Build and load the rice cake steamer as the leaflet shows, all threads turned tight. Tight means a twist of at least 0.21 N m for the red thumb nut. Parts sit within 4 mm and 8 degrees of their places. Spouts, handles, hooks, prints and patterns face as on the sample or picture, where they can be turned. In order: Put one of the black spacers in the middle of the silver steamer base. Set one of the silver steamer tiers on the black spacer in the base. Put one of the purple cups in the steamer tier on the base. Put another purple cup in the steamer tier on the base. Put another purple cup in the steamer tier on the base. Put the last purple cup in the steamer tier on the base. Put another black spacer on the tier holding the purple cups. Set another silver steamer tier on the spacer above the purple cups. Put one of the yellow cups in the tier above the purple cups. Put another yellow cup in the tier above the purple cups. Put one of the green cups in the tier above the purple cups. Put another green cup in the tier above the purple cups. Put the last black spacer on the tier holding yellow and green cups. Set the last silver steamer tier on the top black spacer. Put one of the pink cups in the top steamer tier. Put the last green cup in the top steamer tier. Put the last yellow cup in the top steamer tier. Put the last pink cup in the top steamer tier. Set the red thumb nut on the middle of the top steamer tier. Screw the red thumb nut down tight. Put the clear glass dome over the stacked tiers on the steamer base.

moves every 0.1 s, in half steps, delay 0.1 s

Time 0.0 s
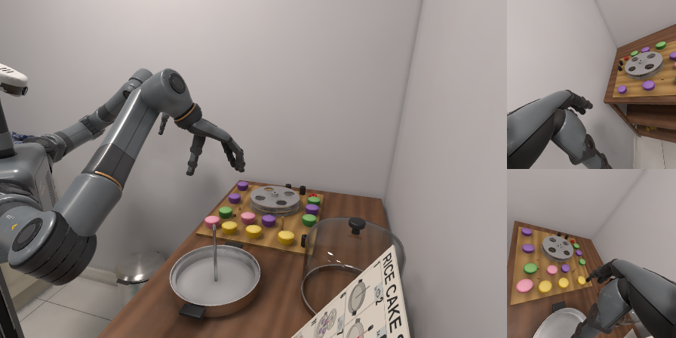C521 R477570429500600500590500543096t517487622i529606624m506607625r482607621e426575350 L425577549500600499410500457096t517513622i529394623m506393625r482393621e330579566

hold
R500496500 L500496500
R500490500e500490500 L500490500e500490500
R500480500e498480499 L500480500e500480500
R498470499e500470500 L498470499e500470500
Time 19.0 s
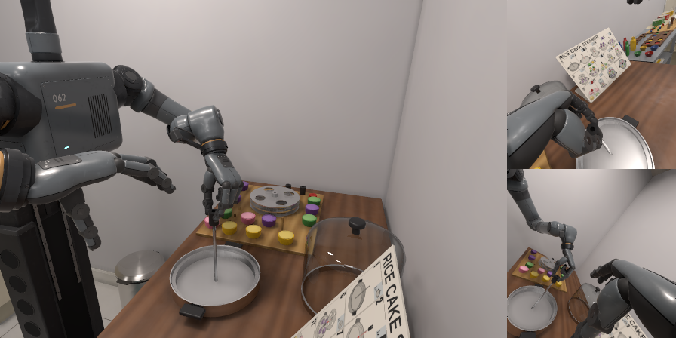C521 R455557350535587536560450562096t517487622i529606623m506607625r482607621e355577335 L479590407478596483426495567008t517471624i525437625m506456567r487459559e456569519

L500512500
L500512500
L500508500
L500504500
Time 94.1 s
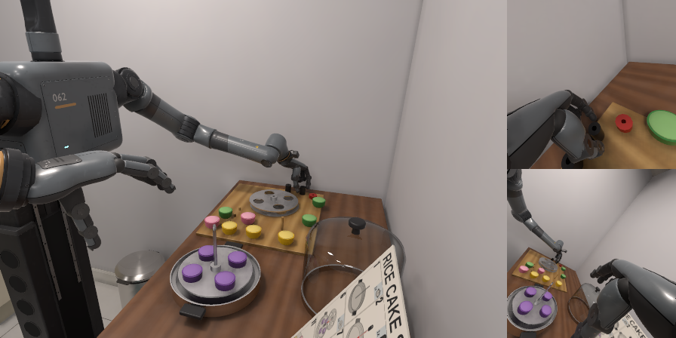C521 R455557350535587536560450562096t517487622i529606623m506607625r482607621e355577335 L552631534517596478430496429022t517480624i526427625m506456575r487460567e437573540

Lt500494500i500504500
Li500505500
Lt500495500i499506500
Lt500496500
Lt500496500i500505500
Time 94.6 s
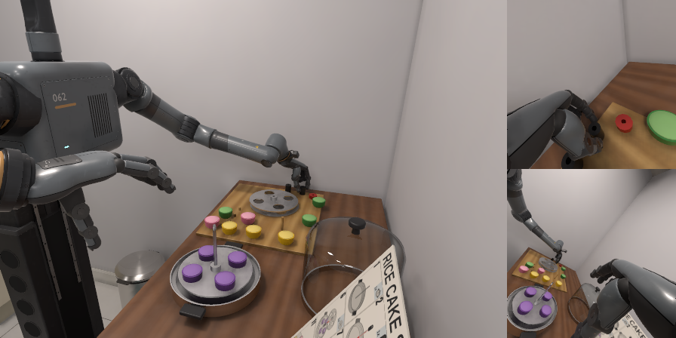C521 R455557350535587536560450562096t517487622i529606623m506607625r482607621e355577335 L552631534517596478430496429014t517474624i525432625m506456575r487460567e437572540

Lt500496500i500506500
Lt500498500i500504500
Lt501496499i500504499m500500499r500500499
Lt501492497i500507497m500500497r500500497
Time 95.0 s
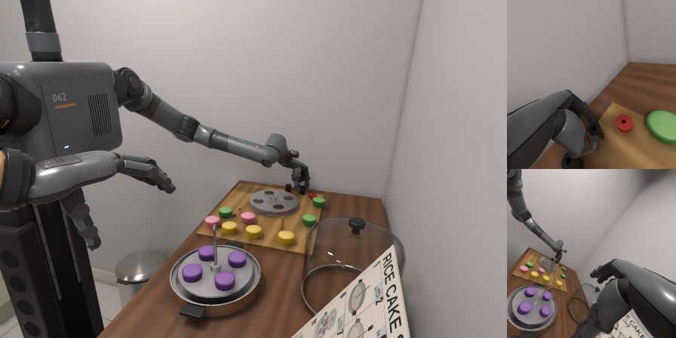C521 R455557350535587536560450562096t517487622i529606623m506607625r482607621e355577335 L552631534517596478430496429009t517472624i525436626m506456575r487460567e437572540

L498496499t501489497i499510496
L498476496m500500497r500500497e499488513
L495456488500504500500i499510497m500500497r500500497
L484446464500512500500m500500497r500500497
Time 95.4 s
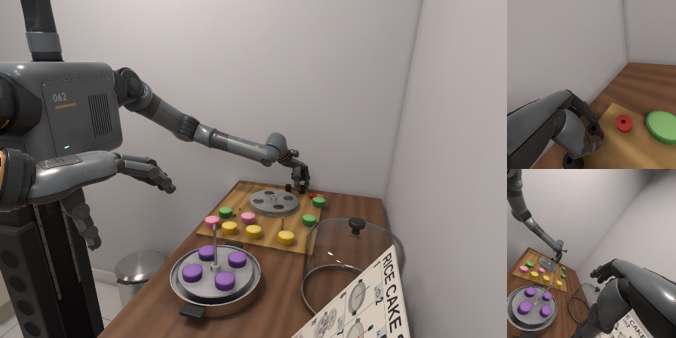C521 R455557350535587536560450562096t517487622i529606623m506607625r482607621e355577335 L552628533517596478430496429007t516471623i525437625m506456571r487460563e436570542

L468448440499520502500t502489497m500500497r500500497
L457458422499526502500
L452468412502530501500m500500497r500499497
L450474411502532501500e479490521
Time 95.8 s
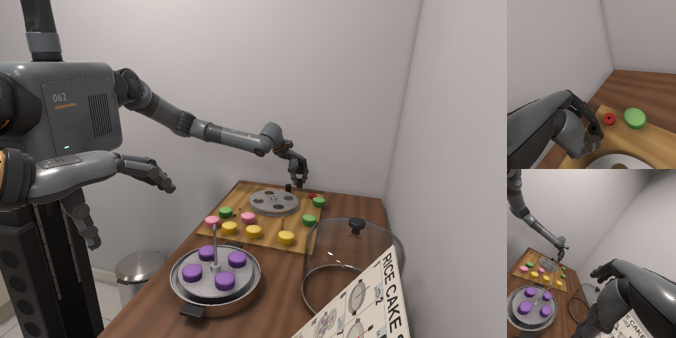C521 R455557350535587536560450562096t517487622i529606623m506607625r482607621e355577335 L545618520513596475419496441007t516470623i525437625m506456568r487460560e431569547

L450474411499532502500t503490498m500500497r500499498
L452474410499532502500
L450474408499532502500
L449474410499532502500m500499499r500499499
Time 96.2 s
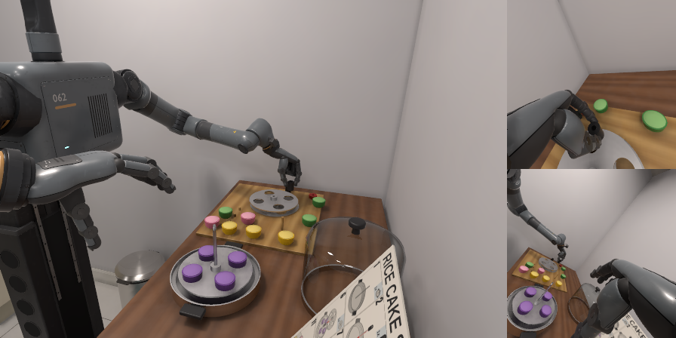C521 R455557350535587536560450562096t517487622i529606623m506607625r482607621e355577335 L533612500507596474408496462007t516470623i525437625m506456565r487458557e428568550

L450474411499532502500e502492504
L452474410499532502500e507492501
L452474410499532502500e512498495
L452474410499530502500e515502492
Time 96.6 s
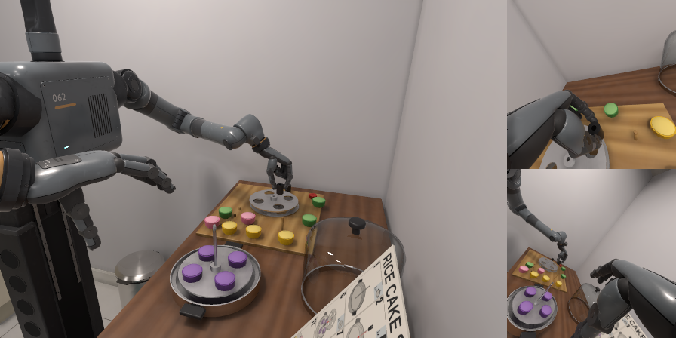C521 R455557350535587536560450563096t517487622i529606623m506607625r482607621e355577335 L522606480500596472401495485008t517470623i525437625m506455564r486457557e429567550

L450474411500530500500
L452474410500532500500
L450474411499532502500
L450474411499530502500
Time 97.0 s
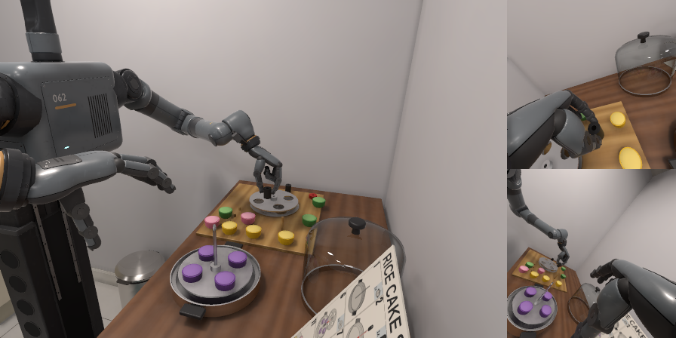C521 R455557350535587536560450562096t517487622i529606623m506607625r482607621e355577335 L510600460493596474400495509008t517470623i525437625m506455564r486457557e434568546

L452474410499530502500
L452472410499532502500
L453472411500532500500
L450474411500530500500
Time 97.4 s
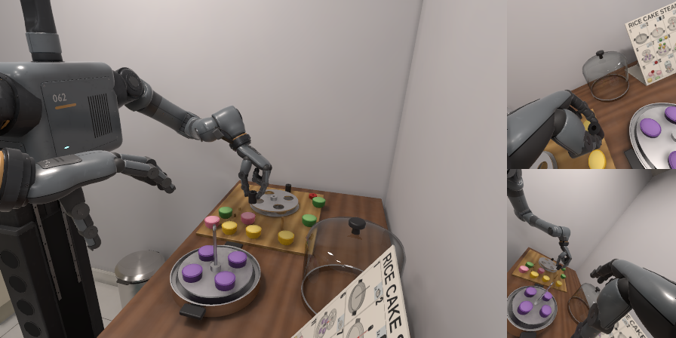C521 R455557350535587536560450563096t517487622i529606623m506607625r482607621e355577335 L501595443488596475404495529008t517470623i525437625m506455564r486457557e440569541

L452474410499530502500e544498450
L452474410499530502500
L453472411500530500500
L454476417500528500500
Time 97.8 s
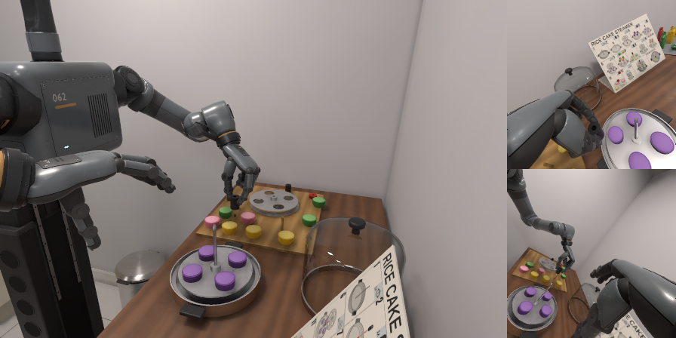C521 R455557350535587536560450563096t517487622i529606623m506607625r482607621e355577335 L488588421481596480415495553008t517470623i525437625m506455564r486457557e452570526

L458480426499526502500
L473498449499518502500
L486516474498510499500
L494518492
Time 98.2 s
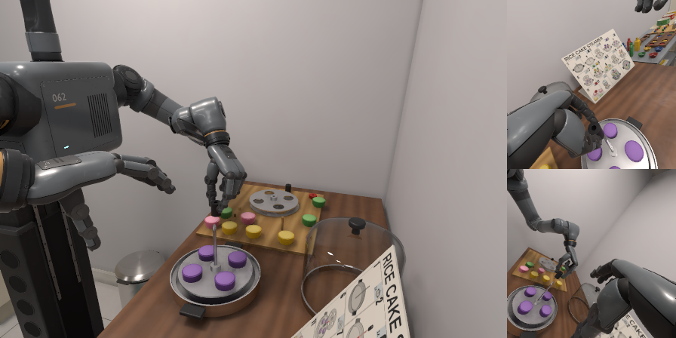C521 R455557350535587536560450562096t517487622i529606623m506607625r482607621e355577335 L480586407478596483425494566008t517470623i525437625m506455564r486457557e456570517

L498512499
L500506500499500502500
L500504500
hold
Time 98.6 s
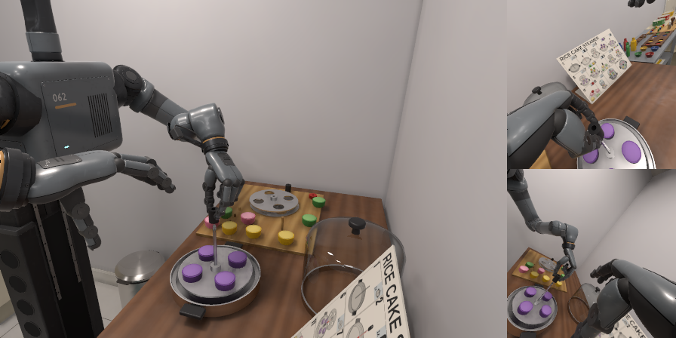C521 R455557350535587536560450562096t517487622i529606623m506607625r482607621e355577335 L479589407478596483426495567008t517470623i525437625m506455564r486457557e455571517

hold
hold
L500502503
L500506503
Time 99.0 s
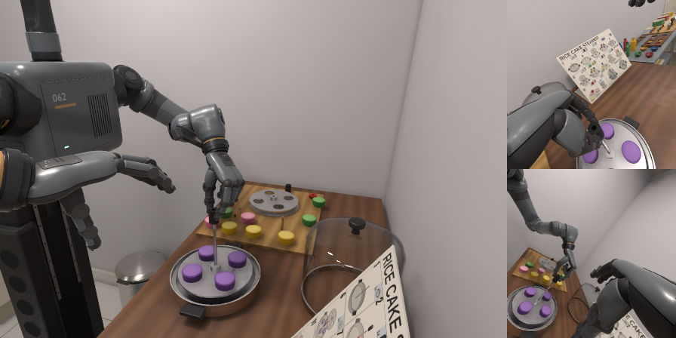C521 R455557350535587536560450562096t517487622i529606623m506607625r482607621e355577335 L480589407478596483426495567008t517470623i525437625m506455564r486457557e455571517

L499510502
L499512502501500498500
L500512503
L502510501
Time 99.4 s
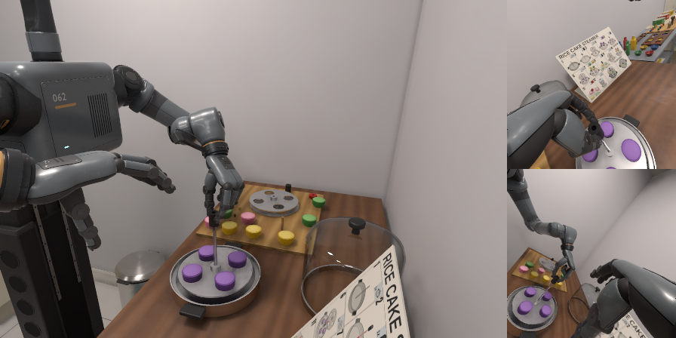C521 R455557350535587536560450562096t517487622i529606623m506607625r482607621e355577335 L479591407478596483426495567008t517470623i525437625m506455564r486457557e454571518

L500510500
L500512500
L500508500
hold
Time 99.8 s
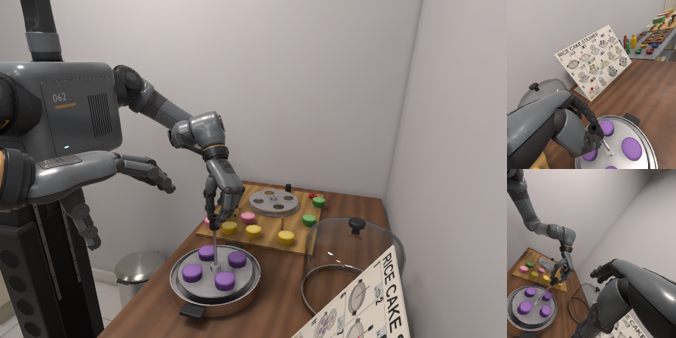C521 R455557350535587536560450562096t517487622i529606623m506607625r482607621e355577335 L480594407479596483426495567008t517470623i525437625m506455564r486457557e453572518

L499500502
hold
L500500500
L500512500
L500534500
L500556500
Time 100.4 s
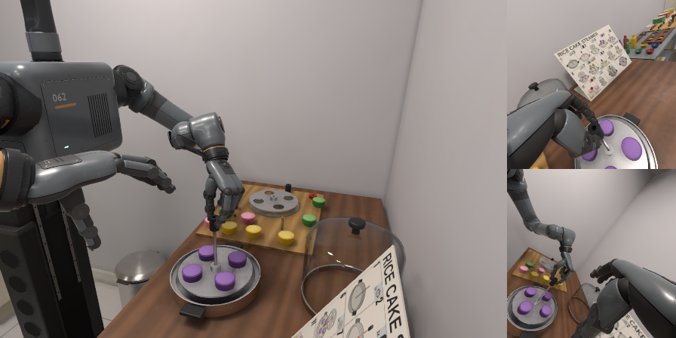C521 R455557350535587536560450562096t517487622i529606623m506607625r482607621e355577335 L480596407479596483426495567008t517470623i525437625m506455564r486457557e452574518

L500572500
L499578502
L499576502
L499560502
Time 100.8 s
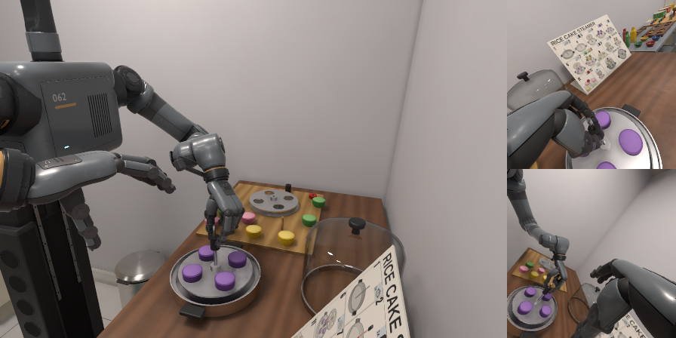C521 R455557350535587536560450562096t517487622i529606623m506607625r482607621e355577335 L480612407478596483426495567008t517470623i525437625m506455564r486457557e447579519

L499542502
L500524500
hold
hold
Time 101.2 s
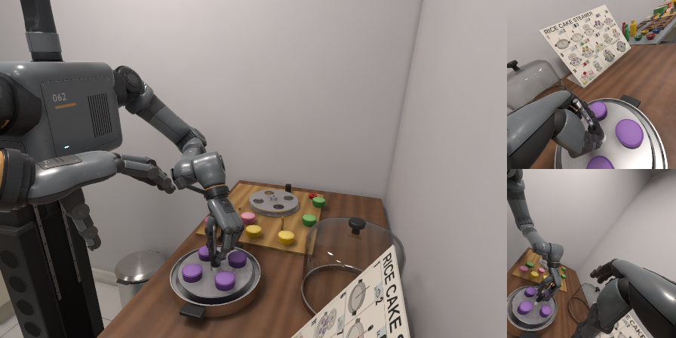C521 R455557350535587536560450562096t517487622i529606623m506607625r482607621e355577335 L480620407478596483426495567008t517470624i525437625m506455564r486457557e445580519

L500500503
hold
L500500500t500495499i499505499
L500502500t499500500i500501500
Lt500501500i500499500
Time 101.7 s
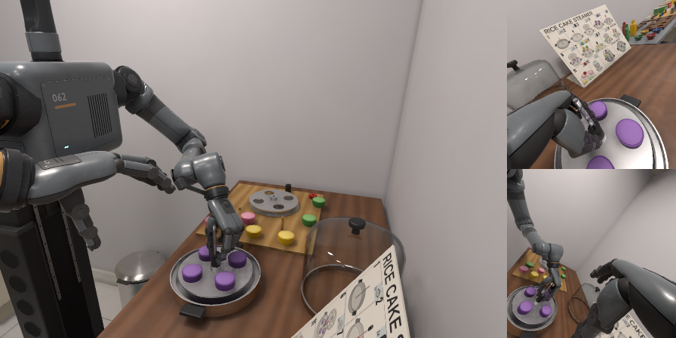C521 R455557350535587536560450562096t517487622i529606623m506607625r482607621e355577335 L480620407479596483426495567009t516471624i525436625m506455564r486457557e445580519

Lt500502500i500499500
Lt500502500i500498500
L499500502t500503500i500497500
L502486504t501508500i501492500m500501504r500501504
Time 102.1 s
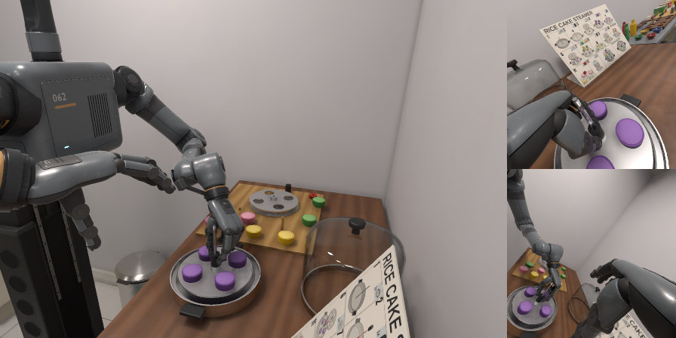C521 R455557350535587536560450562096t517487622i529606623m506607625r482607621e355577335 L480620407479596483426495567012t516473624i525434625m506455564r486457557e445580519

L509464511m500501507r500502506
L520446528500502500500m500501507r500502507
L532442555501506498500m500500506r500501505
L539456577501508498500m500500504r500500504
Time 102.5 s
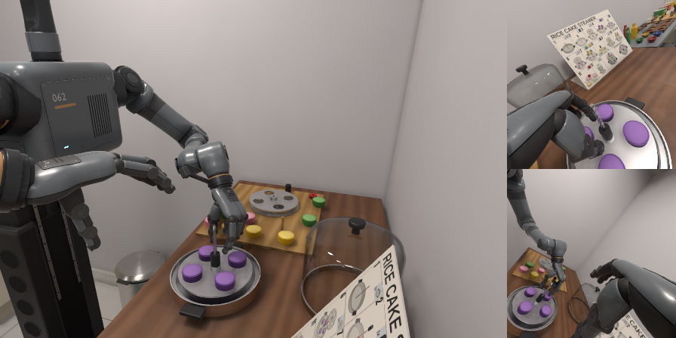C521 R455557350535586536560450562096t517487622i529606623m506607625r482607621e355577335 L484610414479596484427496568022t517480624i526427625m506457572r487460564e447575525

L541480592503510497500
L543500599503510497500
L542508601503510497500m500500501
L543510599503512497500
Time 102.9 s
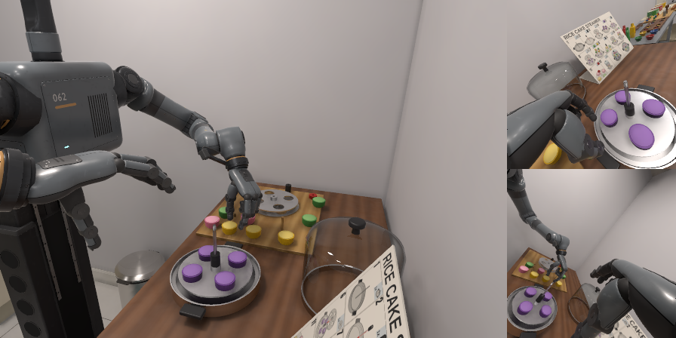C521 R455557350535586536560450562096t517487622i529606623m506607625r482607621e355577335 L493609435480597487432496573022t517480624i526427625m506457574r487460566e444566540

L543510599503512497500
L543512599503510497500
L542512601503510497500
L542512601503510497500
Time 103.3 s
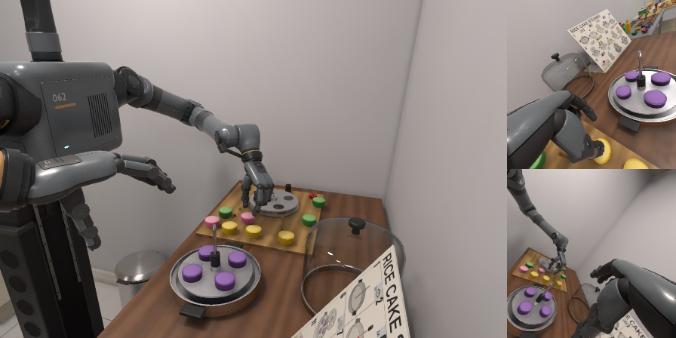C521 R455557350535586536560450562096t517487622i529606623m506607625r482607621e355577335 L502611454482598489438497578022t517480624i526427625m506457575r487460566e440558548

L543510599504512495500
L540510599504512495500
L540510599501512496500
L543512599501510496500
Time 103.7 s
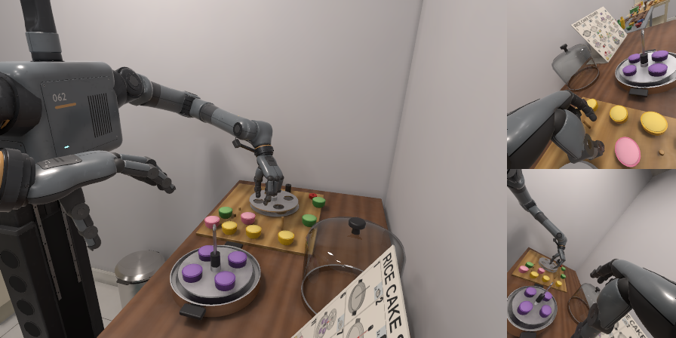C521 R455557350535586536560450562096t517487622i529606623m506607625r482607621e355577335 L513613479485598492446498584022t517480624i526427625m506457575r487460566e436551554

L542512601503510497500
L540510599503512497500
L542510598501512496500
L537510585501510496500
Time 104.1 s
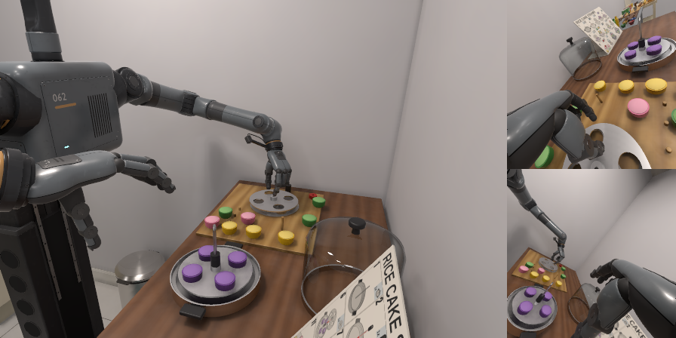C521 R455557350535586536560450562096t517487622i529606623m506607625r482607621e355577335 L522616501487599494452499588022t517480624i526427625m506457575r487460566e437551554

L527508563503508497500
L517502539
L507500517
L502500504
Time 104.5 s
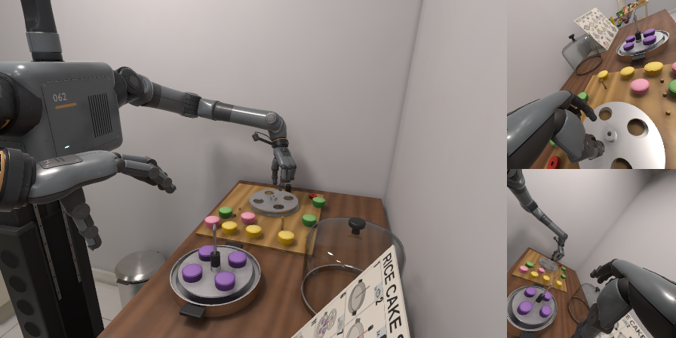C521 R455557350535587536560450562096t517487622i529606623m506607625r482607621e355577335 L527617511488599495456499590022t517480624i526427625m506457575r487460566e439552552

hold
hold
hold
L490512494e495496506
L481526488
